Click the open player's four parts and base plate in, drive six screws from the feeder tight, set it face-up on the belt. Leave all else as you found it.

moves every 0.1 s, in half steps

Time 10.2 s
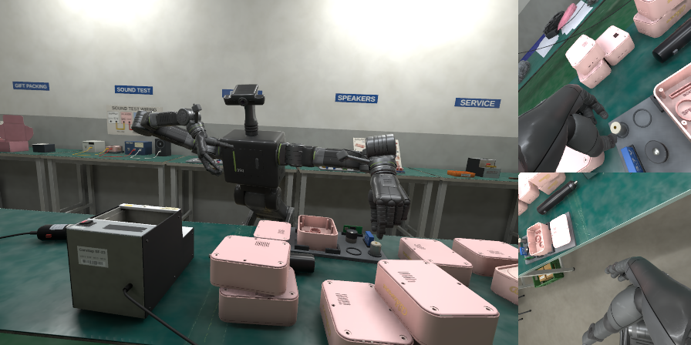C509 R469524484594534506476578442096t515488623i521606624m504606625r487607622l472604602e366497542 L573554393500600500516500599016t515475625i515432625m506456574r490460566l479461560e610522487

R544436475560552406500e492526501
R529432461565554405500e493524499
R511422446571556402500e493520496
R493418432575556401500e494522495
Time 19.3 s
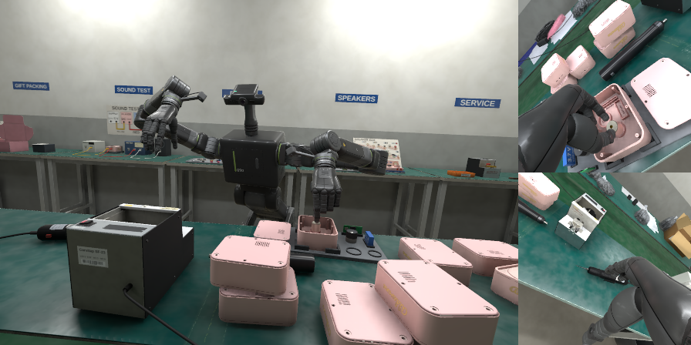C509 R424514450500600500483500401096t515488623i521606624m504606625r487607622l472604602e376491530 L541555415500600500517500599006t515468624i515437625m507456574r490460566l479461559e609523485

Lt500496500
Li501505500
Li500503499
L497502503t500492497i501509497m500500498r500500498l500499499
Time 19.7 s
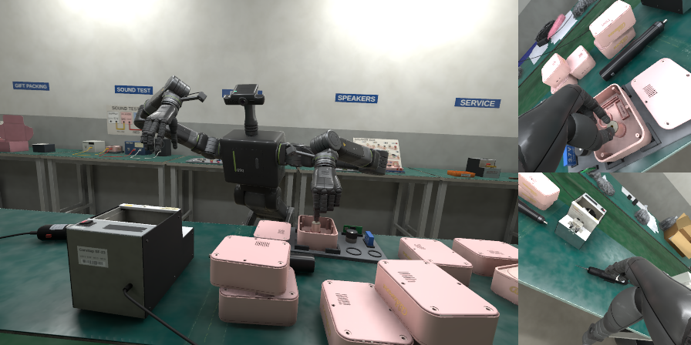C509 R424514450500600500483500401096t515488623i521606624m504606625r487607622l472604602e376491530 L541555415500600500517500599000t515464624i516443625m507456575r490460566l479461559e609523485

L499506501t500499500i500501500m499500500r500501500l500499500
L500510503t501495499i501505499m500500499r500500499l500500499
L500512503t501492497i501508497m500500497r500500497l500500497
L500514503t500502501i500498501m500500501r500500501l500500501
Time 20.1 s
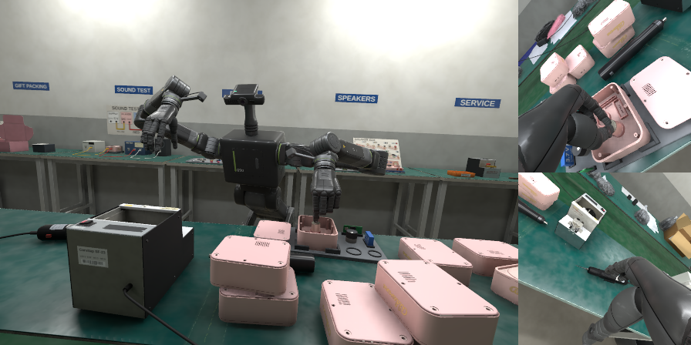C509 R424514450500600500483500401096t515488623i521606624m504606625r487607622l472604602e376491530 L541556415500600499517501599000t515459623i517448624m506456572r490460564l478461557e609523485

L501522501t500499500i500499500m500500501r500500501l500500501
L503530500t501494498i501505498m500500499r500499499l501500500
L503534500t501488496i502510496m500500497r500500497l501500497
L504534501m500500497r500500497
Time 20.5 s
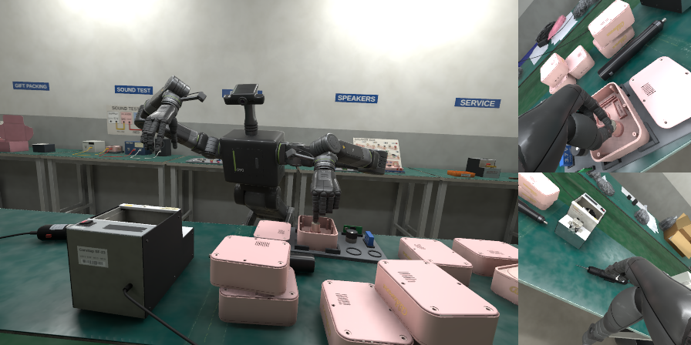C509 R424514451500600499483499401096t515488623i521606624m504606625r487607622l472604602e376491529 L541557415499600499517502599000t516459623i517448623m506456572r490459563l479461558e609523485

L503526500m500500497r500500497l501500498
L503516500m500500497r500500497l501499498
L504494498t501492497i501507497m500500498r500500498l500500498
L511464497501504499500t500503500i499496500m500500502r500500502l500500501
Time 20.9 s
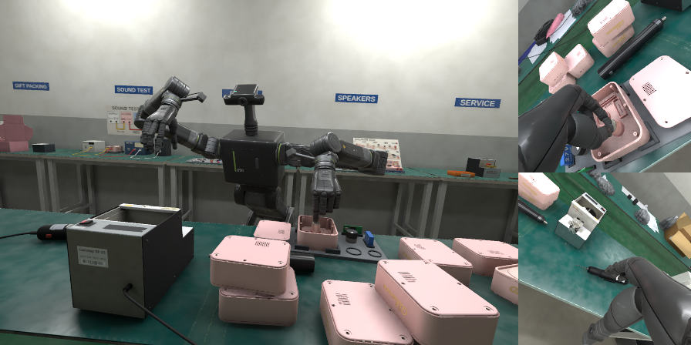C509 R424515450500600500483500401096t515488623i521606624m504606625r487607622l472604602e376491529 L541556415500600501517499599000t516459623i518448624m506456568r490460560l479460554e609523485

R501496501500500500500 L534450492499514499500t499515501i497484501m500500505r500500504
L566458492499528501500t499519502i497481502m500500505
L590482489500538500500m500500502r500499503l500500502
L598494483500540500500m500500501r500500502
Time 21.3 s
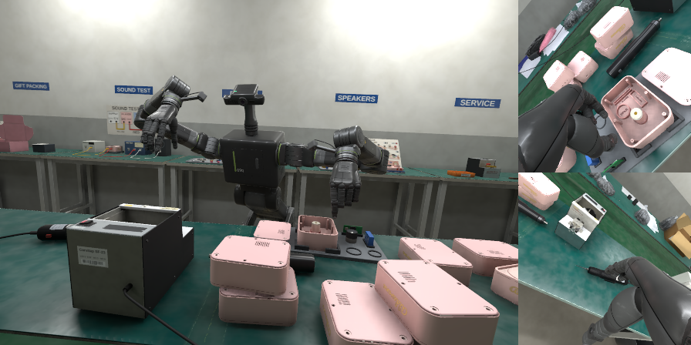C509 R424514450500600500483500401096t515488623i521606624m504606625r487607622l472604602e376491529 L555550412500600500537500593019t515477625i515430625m506456573r490460564l479461557e613523491

L578508484500534500500m500500501r500500502l500500502
L550526489499522501500l500500502
R497498503 L521530497499512499500
L507518501
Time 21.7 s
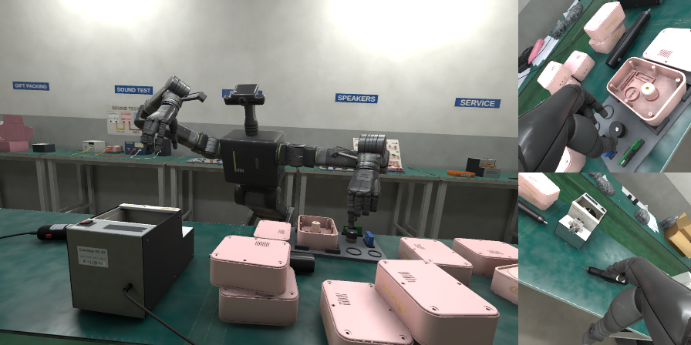C509 R424514450500600500483500401096t515488623i521606624m504606625r487607622l472604602e376491529 L565555410500600500550500587021t515478625i515429626m506456574r490460566l479461559e616523496

hold
hold
hold
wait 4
L500518503
